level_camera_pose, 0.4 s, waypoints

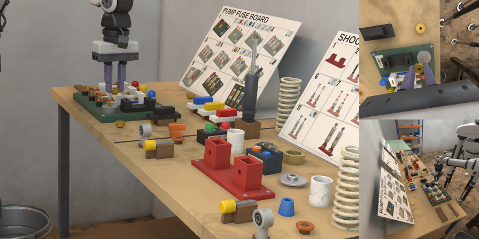R -149 358 1519, 0 100 0, -86 0 -52, 22. Base. Camera 1208, 2 28 96, 100 -6 0
R463589630500600500414500448022 B500500500

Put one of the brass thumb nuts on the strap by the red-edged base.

R445588658500600500436500423000
